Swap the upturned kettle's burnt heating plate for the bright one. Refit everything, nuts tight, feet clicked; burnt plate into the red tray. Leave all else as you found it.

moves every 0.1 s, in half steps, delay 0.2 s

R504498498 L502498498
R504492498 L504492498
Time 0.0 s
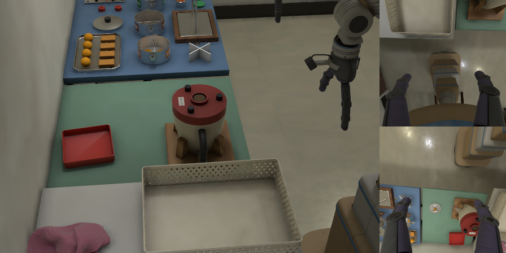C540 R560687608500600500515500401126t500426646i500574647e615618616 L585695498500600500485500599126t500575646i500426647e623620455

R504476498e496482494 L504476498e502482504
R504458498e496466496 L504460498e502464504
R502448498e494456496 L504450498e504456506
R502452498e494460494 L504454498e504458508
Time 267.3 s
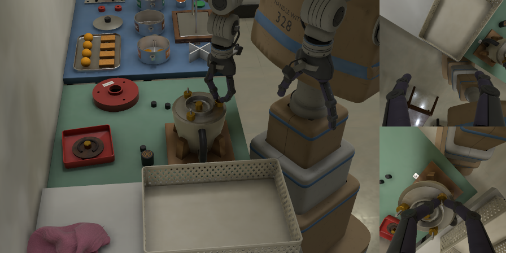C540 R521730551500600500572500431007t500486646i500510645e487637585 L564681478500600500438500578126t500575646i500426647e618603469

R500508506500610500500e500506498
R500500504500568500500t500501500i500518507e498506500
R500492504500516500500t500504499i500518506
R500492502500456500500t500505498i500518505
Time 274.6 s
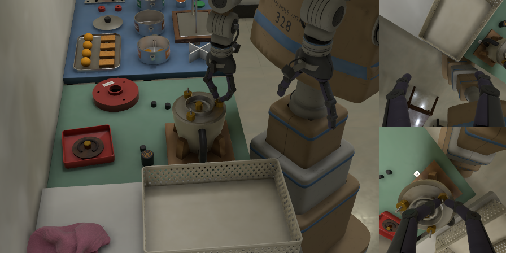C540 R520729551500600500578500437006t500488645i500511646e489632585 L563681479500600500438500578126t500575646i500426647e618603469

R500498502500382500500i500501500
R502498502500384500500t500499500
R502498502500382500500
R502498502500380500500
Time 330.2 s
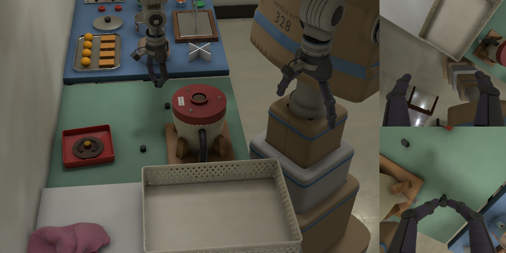C540 R474742588500600500441500581013t500486646i500516646e473649637 L563681479500600500438501578126t500575646i500426647e618603469

R538424432e517432433
R540434426e520446427
R542450416e520464419
R547466410e523478411
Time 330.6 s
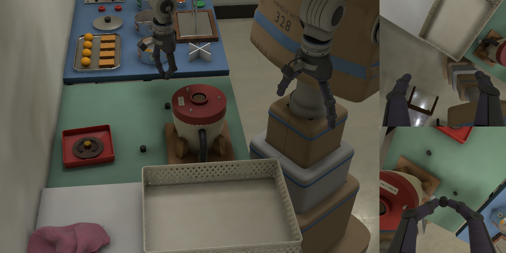C540 R481724575500600500442500581013t500486646i500516646e475634624 L563681479500600500438501578126t500575646i500426647e618603469

R549478406e529486407
R549486408e541480408
R547488412e546482414
R542488420
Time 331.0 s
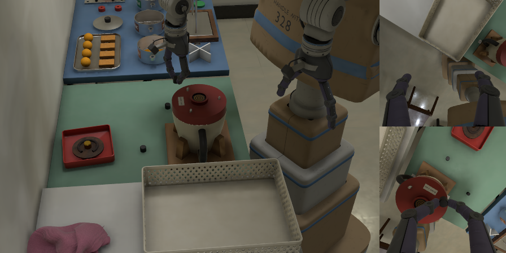C540 R491716555500600501442499581013t500486646i500516646e481628604 L563681479500600500438500578126t500575646i500426647e618603469

R529502447
R513516475
R504512492
hold
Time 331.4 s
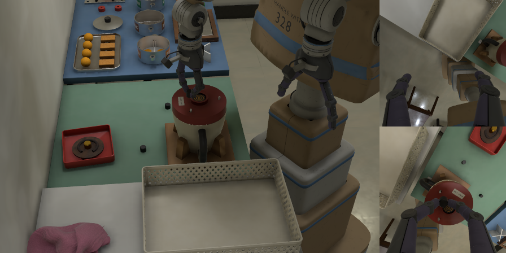C540 R500715538500600501441499581013t500486646i500516646e490626588 L564681478500600500438500578126t500575646i500426647e618603469

hold
hold
hold
hold
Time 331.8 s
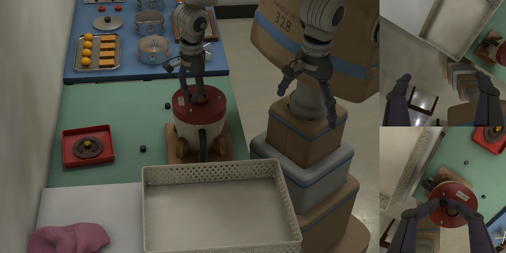C540 R500717537500600500441500581013t500486646i500516646e490627587 L563681479500600500438500578126t500575646i500426647e618603469

R500500506
hold
hold
hold
hold
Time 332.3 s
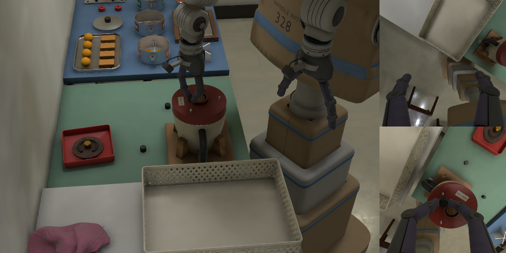C540 R500718537500600500441500581013t500486646i500516646e490627587 L563681479500600500437500578126t500575646i500426647e618603469

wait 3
R502502502
R502506502
R502508502
R502508502
R502510502
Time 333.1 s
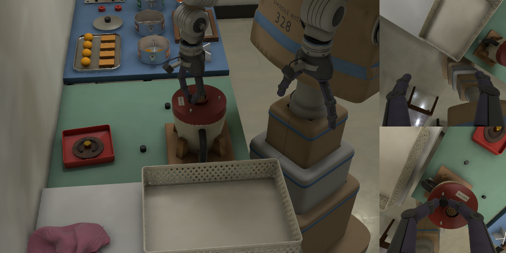C540 R500718537500600500441500581013t500486646i500516646e490628587 L563681479500600500438500578126t500575646i500426647e618603469

R502510502
R502508502
R500508502
R500508502
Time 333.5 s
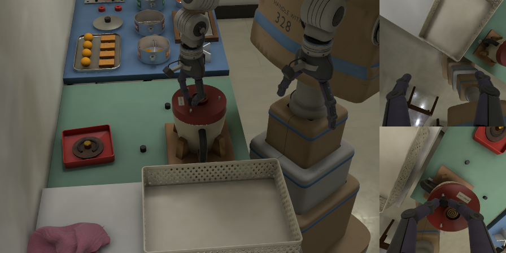C540 R500721537500600500442500581013t500486646i500516646e489630586 L563681479500600500438500578126t500575646i500426647e618603469

R502508502
R502510504
R502510504
R502508502
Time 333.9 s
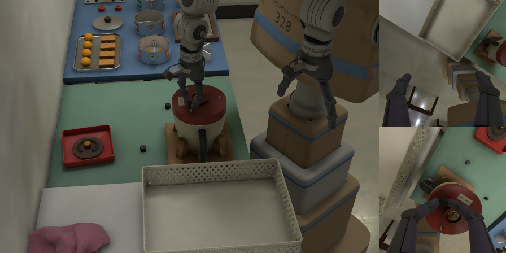C540 R500723537500600500441500581013t500486646i500516646e489631585 L563681479500600500438500578126t500575646i500426647e618603469

R502508502
R500508502
R500508502
R502506502
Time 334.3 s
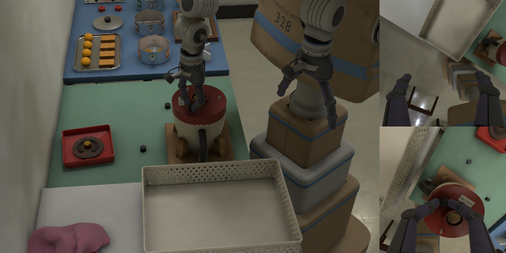C540 R500726537500600500441500581013t500486646i500516646e489633585 L563681479500600500438500578126t500575646i500426647e618603469

R502502504
hold
hold
Rt500508497i500488496
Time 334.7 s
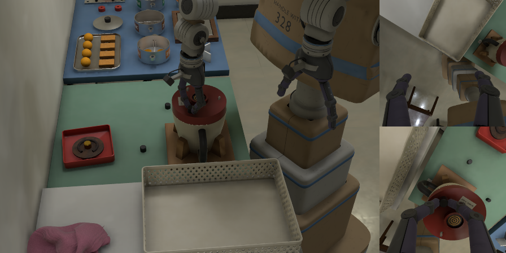C540 R500727537500600500442500581013t500487646i500516646e488634585 L563681479500600500438500578126t500575646i500426647e618603469

R500498502t500501500i500498500
Rt500498500i500502500
R502496504t500496500i500504500
R500488504
R500480504
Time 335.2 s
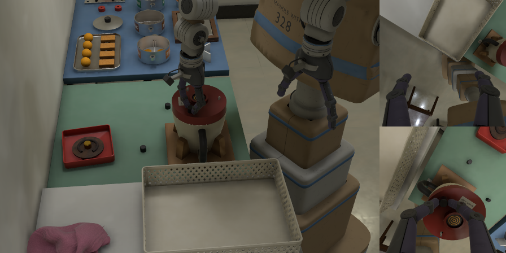C540 R500727537500600500441500581016t500485646i500517646e488633585 L563681479500600500438500578126t500575646i500426647e618603469

R500478502t500497500i500501500
R500482502
hold
R502496502t500499500
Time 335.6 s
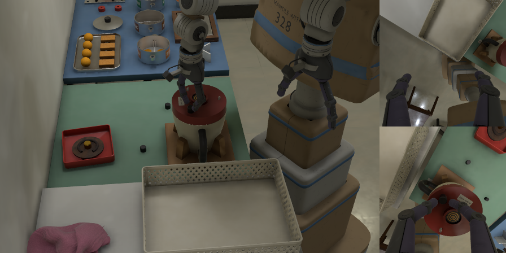C540 R500724537500600500441500581023t500481646i500520646e489632586 L563681479500600500438500578126t500575646i500426647e618603469

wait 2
Rt500505500i500496500
hold
Rt500505500i500496500
Rt500505500i500496500
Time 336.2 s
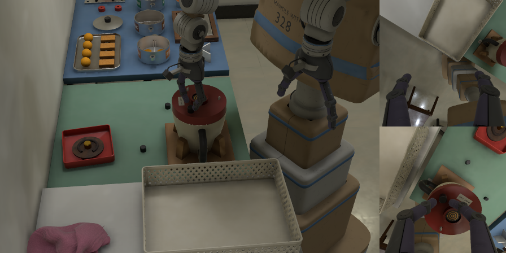C540 R500723537500600500441500581023t500480646i500520646e489631586 L563681479500600500438500578126t500575646i500426647e618603469

Rt500505500i500496500
R502500502t500505500i500496500
R502502502t500505500i500496500
R500504502t500505500i500496500
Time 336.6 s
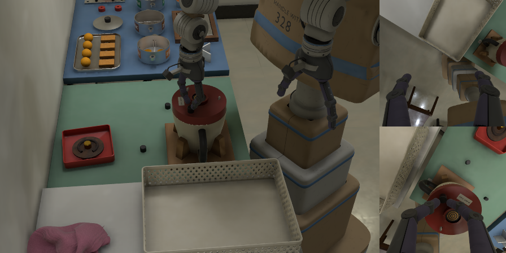C540 R500723537500600500441500581011t500487646i500515646e489631586 L563681479500600500438500578126t500575646i500426647e618603469

R500508502t500505500i500496500
R502510504i500499500
R502514504t500505497i500491496
R500518506500500500500
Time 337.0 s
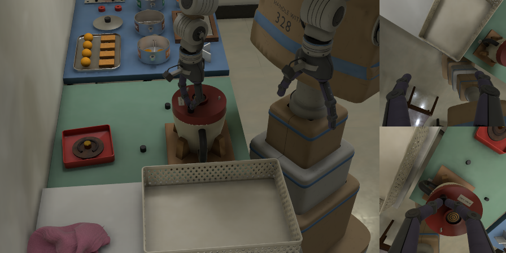C540 R500724537500600500441500581002t500493646i500512647e489632585 L563681479500600500438500578126t500575646i500426647e618603469

R500520506t500504498i500491497
R500520506
R500520506
R500518506
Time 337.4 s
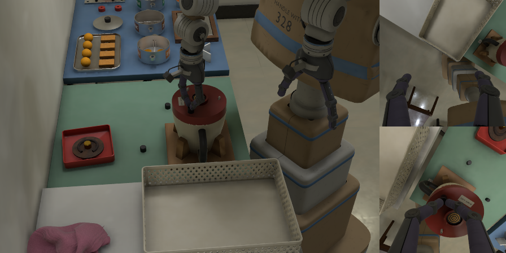C540 R500725537500600499441501581003t500493645i500513646e488632585 L564681479500600500438500578126t500575646i500426647e618603469

R500512506
R500504506
R500502506
hold
hold
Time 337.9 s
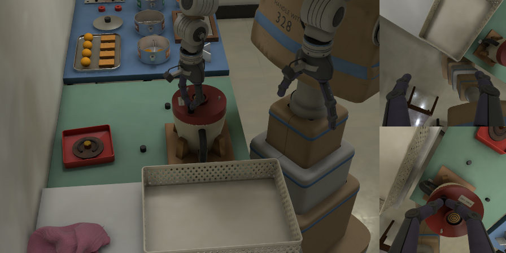C540 R500725537500600500441500581002t500493645i500512646e488632586 L563681478500600500438500578126t500575646i500426647e618603469

R497478512t500502499i500494498
R495458526t500492500i500503499
R485462555t500479501i500518501
R475482587t500477501i500521501
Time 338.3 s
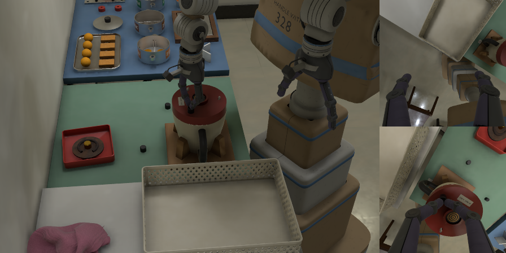C540 R500723537500600500441500581000t500494645i500509645e488631587 L563681478500600500438500578126t500575646i500426647e618603469

R469494603e463490590
R469502603e469496591
R469504603e473504593
R471510601e479512591
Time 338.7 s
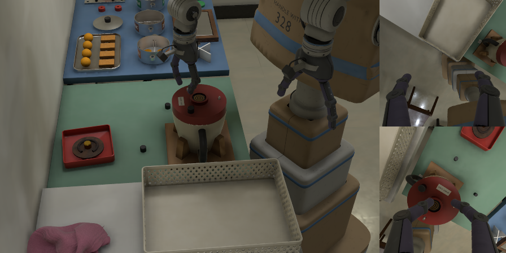C540 R495718553500600499441501581038t500472646i500527646e482627602 L563681479500600500438500578126t500575646i500426647e618603469

R473526595
R476546585
R480568569
R485582553
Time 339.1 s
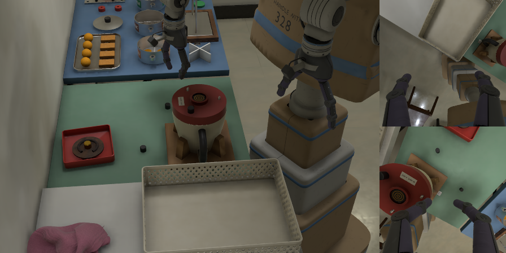C540 R488722575500600499441501581043t500470646i500530646e477630623 L563681479500600500437500578126t500575646i500426647e618603469

R488592545
R488590541e489574525
R488592543e492584538
R490588542e498574532 Le496500502
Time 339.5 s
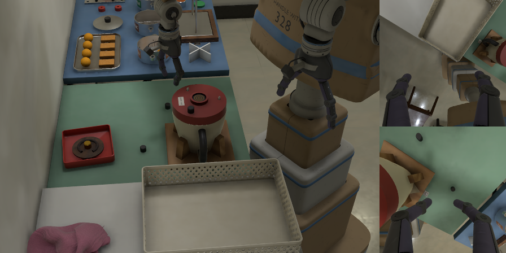C540 R484739588501600500441500581043t500470646i500530646e474642633 L563681479500600500437500578126t500575646i500426647e618603469

R492572534
R495550526
R497524514
hold
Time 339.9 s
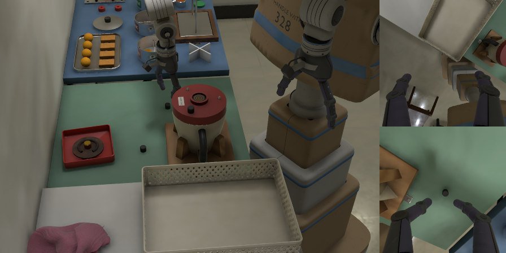C540 R481759596500600500441500581043t500470646i500530646e473657639 L563681479500600500438500578126t500575646i500426647e618603469

hold
hold
hold
R502498498
R504496496
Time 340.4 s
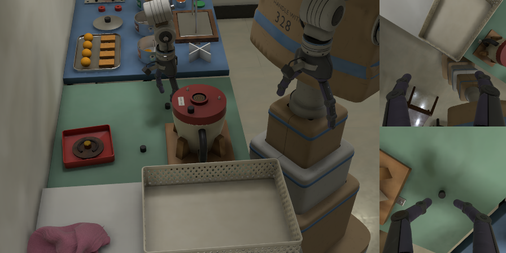C540 R480762598500600500441500581043t500470646i500530646e473659641 L563681479500600500438500578126t500575646i500426647e618603469

R504496496
hold
hold
hold
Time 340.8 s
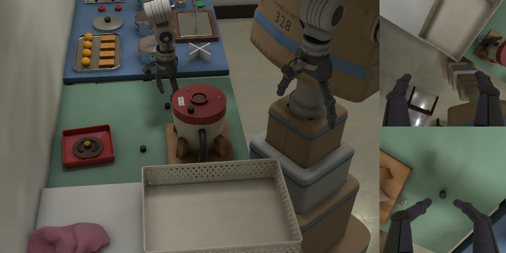C540 R481762598500600500441500581043t500470646i500530646e473659640 L563681479500600500438500578126t500575646i500426647e618603469

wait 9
R502516500t500505500i500496500
R502534500
R502536500t500505500i500496500
R502528500t500505500i500496500
R502520500t500505500i500496500
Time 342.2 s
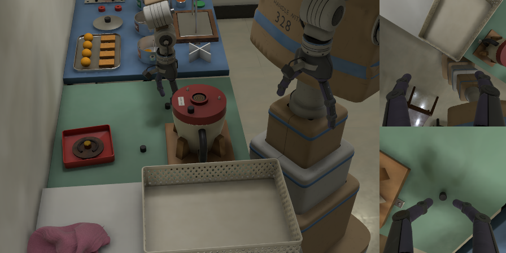C540 R480766598500600500442500581037t500473646i500527646e473662639 L563681479500600500438500578126t500575646i500426647e618603469

R502514500t500505500i500496500
R502506500t500505500i500496500
Rt500505500i500496500
Rt500505500i500496500
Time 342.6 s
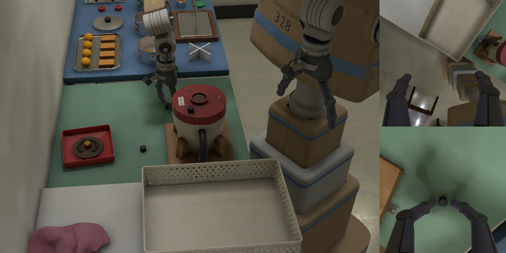C540 R480772597500600500441500581027t500479646i500523646e473665637 L563681479500600500438500578126t500575646i500426647e618603469

R504498500t500505500i500496500
Rt500505500i500496500
Rt500501500i500500501
Rt500504498i500493498
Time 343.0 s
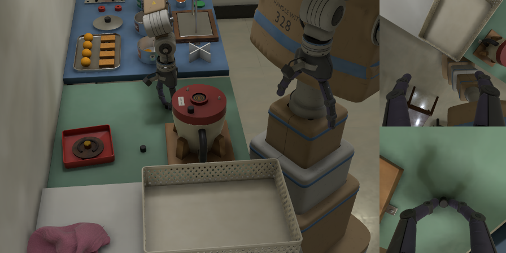C540 R480772597500600500441500581017t500485646i500519646e473665637 L563681479500600500438500578126t500575646i500426647e618603469

R502494502t500509496i500485494
R502472502t500512494i500480491
R502446498i500482492
R504420492500506500500t500512495i500482493
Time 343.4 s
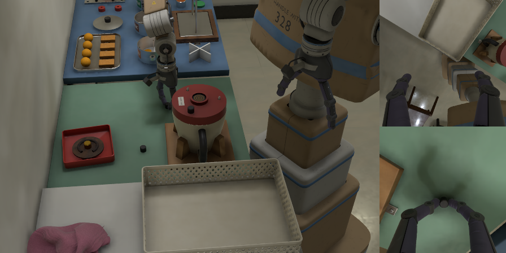C540 R481772597500600500441500581015t500486646i500518647e473665637 L563681479500600500438500578126t500575646i500426647e618603469

R509404486500512500500
R515400473502524500500
R522404459502538500500
R525408451502544500500
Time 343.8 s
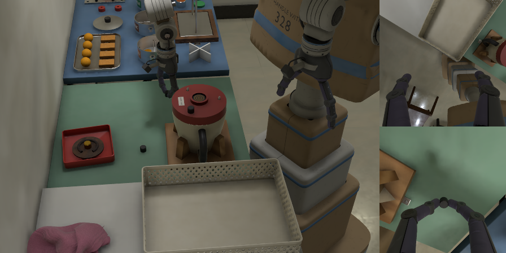C540 R481759597500600499444501583013t500487645i500517646e473657641 L563681479500600500438500578126t500575646i500426647e618603469

R527408451500544498500e505434450
R526410453500542498500e510422452
R527408449500542498500e519414449
R531418442502544498500e521426441
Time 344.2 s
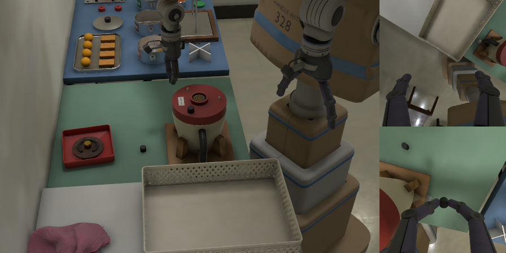C540 R486736587500600499472501596013t500487645i500517646e473645633 L563681479500600500437501578126t500575646i500426647e618603469

R535432434502544500500
R538450426500542500500
R536470428500538498500
R527494449500526498500
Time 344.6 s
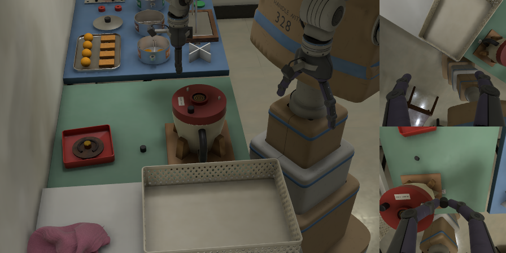C540 R492719574499600500505500600013t500487645i500517646e477629621 L563681479500600500438501578126t500575646i500426647e618603469

R515510475498514500500
R507510490
hold
hold
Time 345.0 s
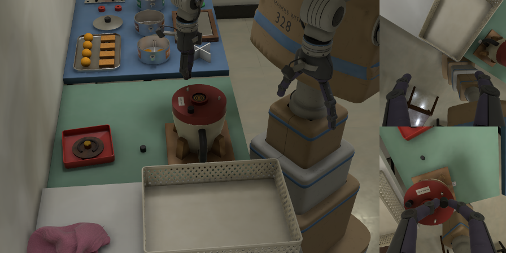C540 R498717562500600500525500597013t500487645i500517646e480627609 L563681478500600500438500578126t500575646i500426647e618603469

R502498502
hold
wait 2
R502498504
hold
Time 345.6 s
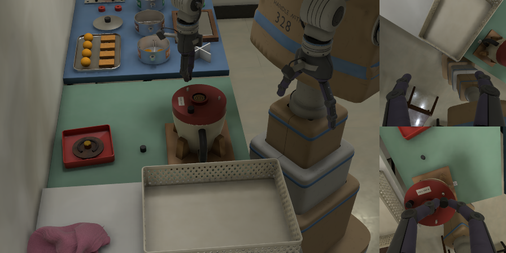C540 R498717562500600500525500597013t500487645i500517646e480628609 L563681479500600500437500578126t500575646i500426647e618603469

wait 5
R500500500
R498502498
R498506498
R500508500
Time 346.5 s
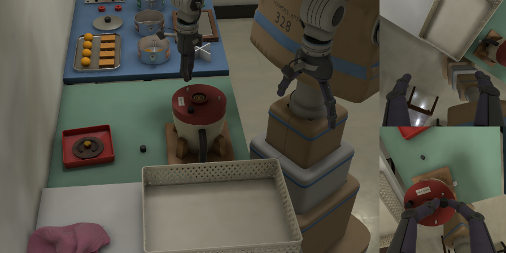C540 R498718562500600500525500597013t500487645i500517646e480628609 L563681479500600500438500578126t500575646i500426647e618603469

R502508500
R504508502
R504508502
R502510502
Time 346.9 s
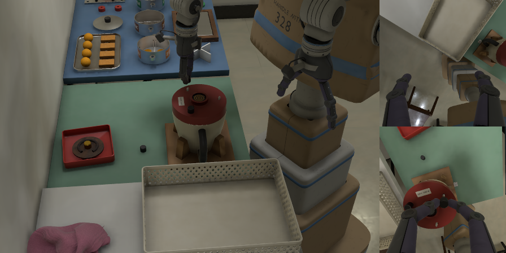C540 R497720562500600500525500597013t500487645i500517646e479629608 L563681479500600500438500578126t500575646i500426647e618603469

R502510500
R502508500
R502508502
R502508502
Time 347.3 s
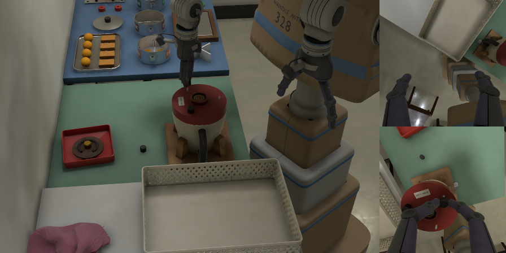C540 R497722562500600500525500597013t500487645i500517646e479631607 L563681479500600500438500578126t500575646i500426647e618603469

R502510502
R502510502
R500508502
R500508500
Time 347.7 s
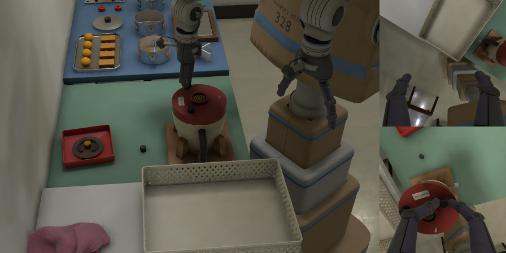C540 R497725562500600500525500597013t500487645i500517646e478633607 L563681479500600500438500578126t500575646i500426647e618603469

R502508500
R502506502
hold
hold
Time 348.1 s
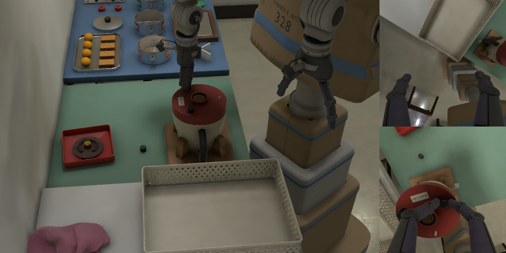C540 R497727561500600500525500597013t500487645i500517646e478634606 L563681479500600500438500578126t500575646i500426647e618603469

R502498502t500508497i500487495
Rt500502499i500496499
R502496502t500499500i500501500
R502494502t500497500i500503500
R504486502t500497500i500503500
R506480504
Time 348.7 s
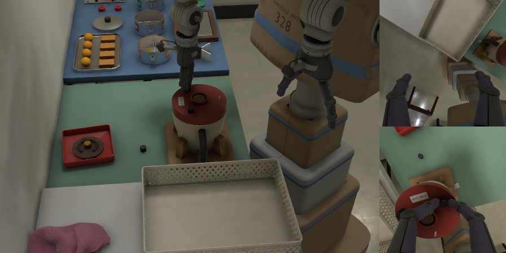C540 R497727562500600500525500597016t500486646i500518646e478635606 L563681479500600500438500578126t500575646i500426647e618603469

R504478504t500496500e506482502
R502482502i500499500
Rt500497500i500499500
hold
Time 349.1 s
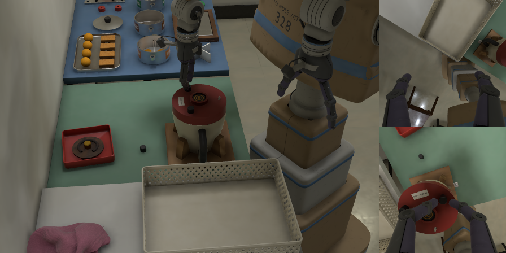C540 R498724562500600500525500597022t500482646i500521646e478632607 L563681479500600500438500578126t500575646i500426647e618603469

Ri500500501
R502496502
Rt500504500i500496500
R502498502i500495500
R502500502t500504501i500494500
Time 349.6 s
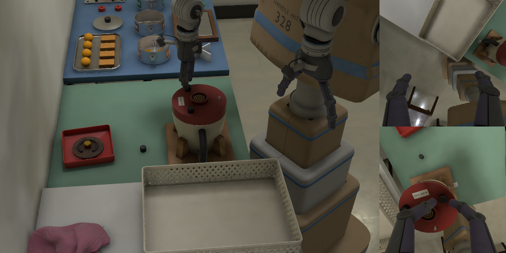C540 R498723562500600500525500597024t500480646i500520647e479631607 L563681479500600500438500578126t500575646i500426647e618603469

Rt500504500i500495500
R502496500t500505500i500495500
R502498500t500505500i500495500
Rt500505500i500495500
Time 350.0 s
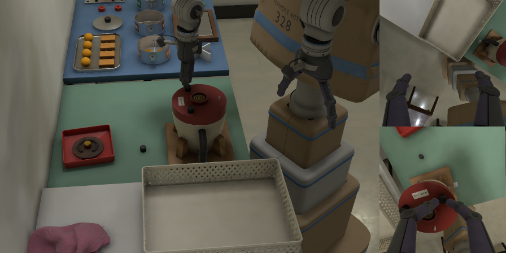C540 R498723562500600500525500597014t500484646i500515647e479631607 L563681479500600500438500578126t500575646i500426647e618603469

R502502502t500505500i500495500
R502504502t500505500i500494500
R502508502t500505500i500499500
R502510500t500505497i500490495
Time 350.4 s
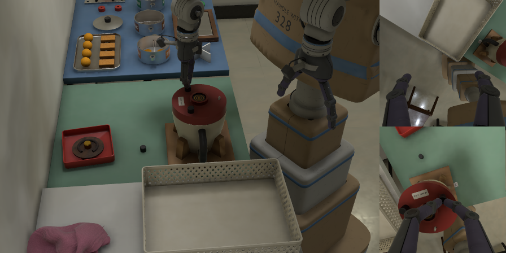C540 R498724562500600500525500597002t500491646i500510647e479631607 L563681479500600500438500578126t500575646i500426647e618603469

R500516502
R500518504
R500520502
R500520502
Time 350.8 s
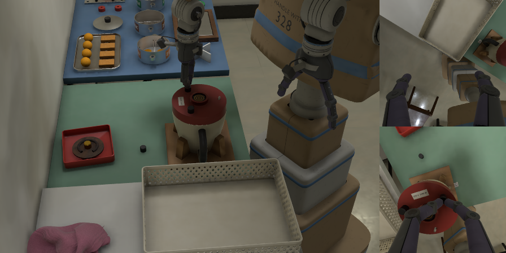C540 R498725562500600499525501597002t500492645i500511647e478632607 L564681479500600500438500578126t500575646i500426647e618603469

R500520504
hold
R500512504
R500504504
R500502504
hold
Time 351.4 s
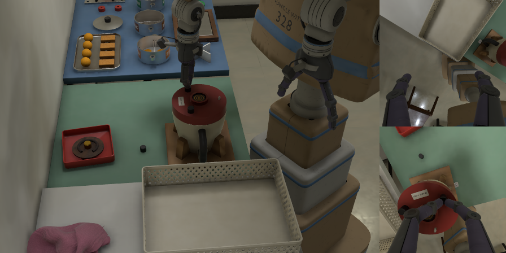C540 R498725562500600500525501597003t500492644i500512646e478632607 L564681479500600500438500578126t500575646i500426647e618603469

hold
R492478498t500502499i500492497
R478456491t500492501i500503499
R447462475t500480502i500518501
